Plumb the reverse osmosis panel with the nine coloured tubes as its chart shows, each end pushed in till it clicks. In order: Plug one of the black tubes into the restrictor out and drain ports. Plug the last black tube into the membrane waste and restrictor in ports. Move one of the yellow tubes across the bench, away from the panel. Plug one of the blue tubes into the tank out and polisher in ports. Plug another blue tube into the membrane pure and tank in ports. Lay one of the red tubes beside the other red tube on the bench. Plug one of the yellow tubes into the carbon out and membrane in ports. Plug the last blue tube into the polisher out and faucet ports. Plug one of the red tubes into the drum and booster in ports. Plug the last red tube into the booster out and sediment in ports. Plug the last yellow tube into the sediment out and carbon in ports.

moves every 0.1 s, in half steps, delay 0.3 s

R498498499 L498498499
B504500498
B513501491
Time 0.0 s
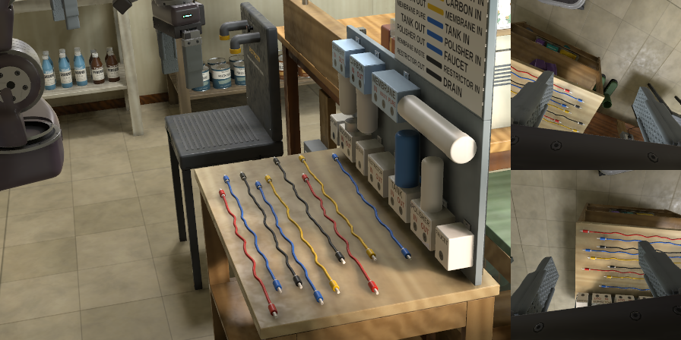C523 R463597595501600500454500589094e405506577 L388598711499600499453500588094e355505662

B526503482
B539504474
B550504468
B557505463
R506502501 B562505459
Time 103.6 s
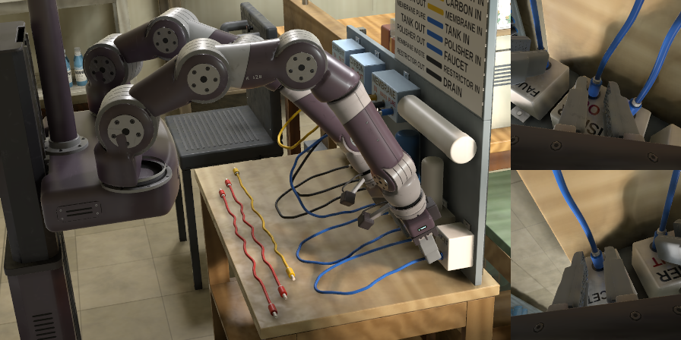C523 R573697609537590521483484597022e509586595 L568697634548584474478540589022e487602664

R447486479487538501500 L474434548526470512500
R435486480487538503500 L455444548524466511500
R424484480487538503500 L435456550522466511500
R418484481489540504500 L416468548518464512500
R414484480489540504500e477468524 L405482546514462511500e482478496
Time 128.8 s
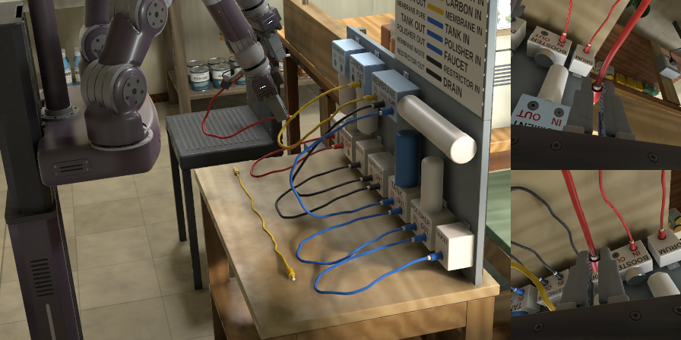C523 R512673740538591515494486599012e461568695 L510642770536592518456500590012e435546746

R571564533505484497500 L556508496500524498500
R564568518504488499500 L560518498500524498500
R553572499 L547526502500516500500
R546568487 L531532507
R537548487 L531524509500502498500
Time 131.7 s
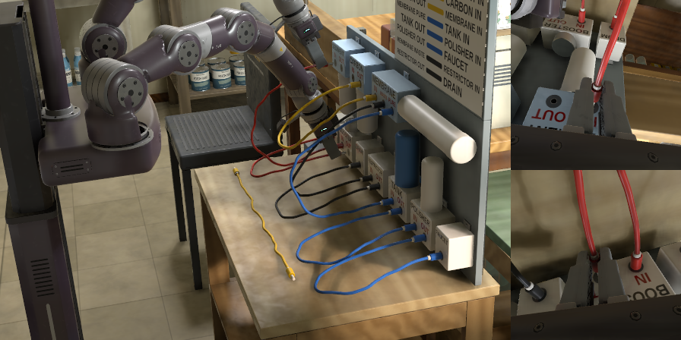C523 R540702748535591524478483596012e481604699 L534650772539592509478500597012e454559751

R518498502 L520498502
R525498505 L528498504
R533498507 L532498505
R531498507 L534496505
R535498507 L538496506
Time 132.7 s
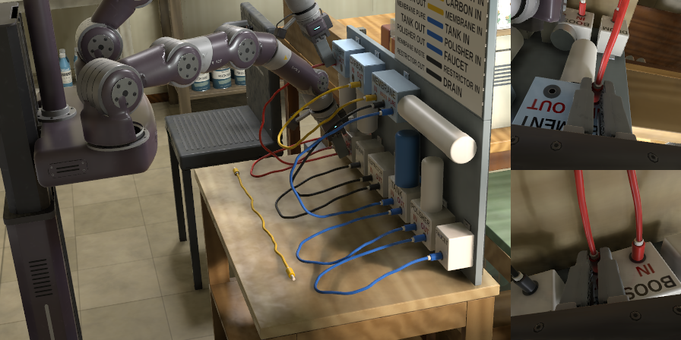C523 R546702750533592523478484596012e483614698 L539650773537593508477500597012e460565753

hold
R500496498
hold
hold
R498496498 L498498498
R495496497 L496498497
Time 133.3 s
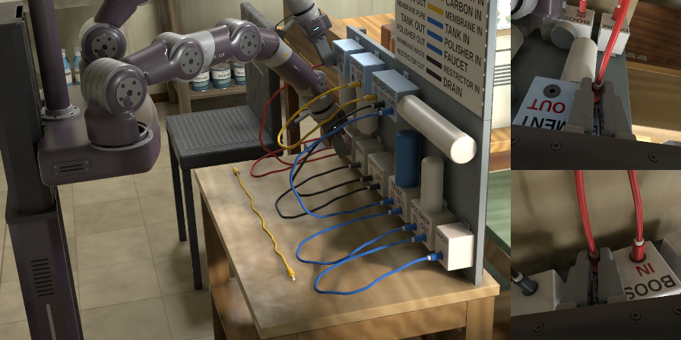C523 R546702750535591524478483596012e483610699 L539650773539592509477500597012e458562752

hold
hold
R495498497500500500510 L495498495500500500510
hold
hold
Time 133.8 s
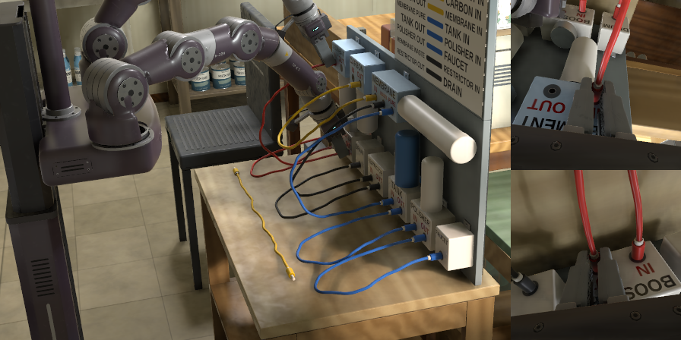C523 R546702750535590524478483596012e482608699 L539650773539592509478500597012e457562752

L498496498
R496494497 L496494499
R480468490500502500500 L483472505500494500500
R459444483498506500500 L467452509500486500500
R429440479496514499500 L461458522500474498500
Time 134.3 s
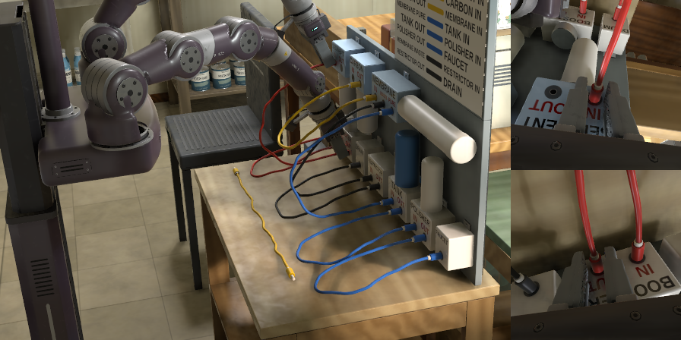C523 R545702749535590524478483596022e482608699 L539649773539592509478500597022e457562752

R406454480494520499500 L460484533500466500500
R397464482492524498500 L462504535500462500500
R395468484490526500500 L459512528502460500500
R394468482490528500500 L452518516502460500500
R395468476492528500500 L442520504500460500500
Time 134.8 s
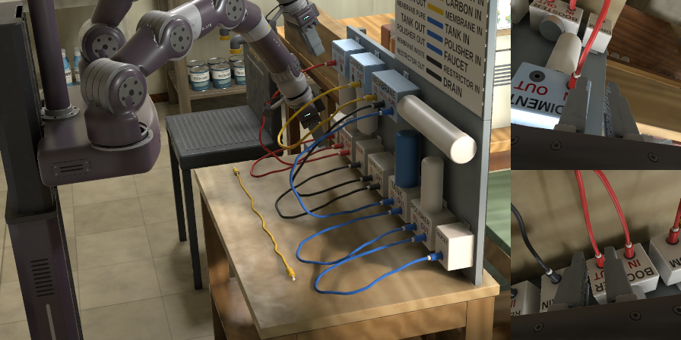C523 R529690746538591518488485598022e475590700 L531643779537591516459501591022e451556752

R398470462492530500500 L432526494500460502500
R405476445492534500500 L425530486500460502500
R426488423492536500500 L423536478500460500500
R449498403491538502500 L422540473500460500500
R476508393493536503500 L425544470500460500500
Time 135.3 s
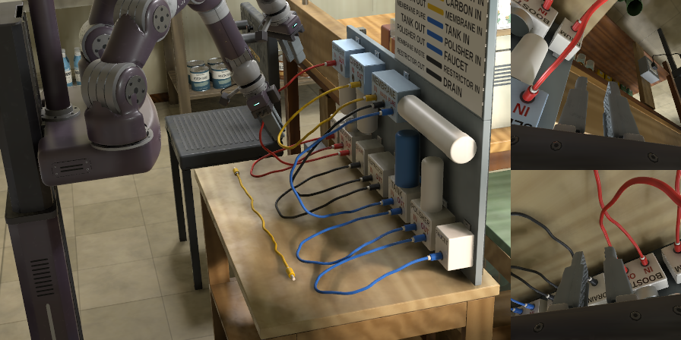C523 R503683740541591502513492599022e458577702 L516649781529592528429500571022e447554750

R495514387496534501500 L425552468500460502500
R506520383498532502500e529494471 L429560467500460502500
R510520384498530502500 L431568467500460500500
R511520388498528502500 L438576464500460500500
R509520388498530502500 L443582461498460500500
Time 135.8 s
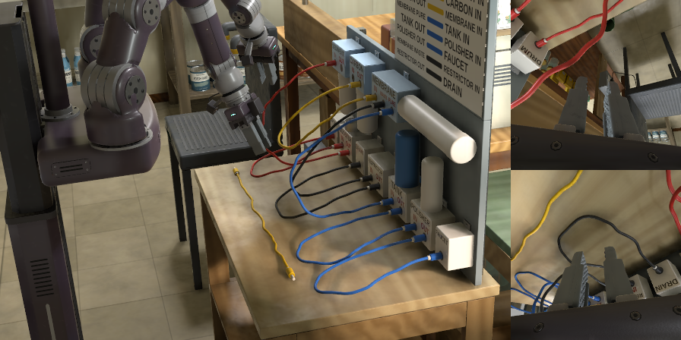C523 R495685712538591484545497589022e455570695 L495663774516591537408500538022e443556744

R511520388498530500500 L449590461498460500500
R511518388498530500500 L455594462498462500500
R511518388498528500500 L457598460498462500500
R511520388498528500500 L459596461498464500500
R511520388498530500500 L465584464500468500500
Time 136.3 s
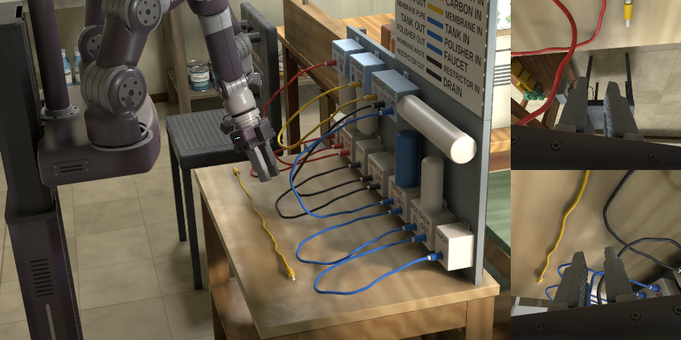C523 R498690683531592475567498574022e464572683 L481685765502591541400500504022e450570739

R509520389498530502500 L474564468500474500500
R509522391498528502500 L486536481
R509524391496528499500 L495512493498496498500
R508528393496530499500
R507530397498528500500
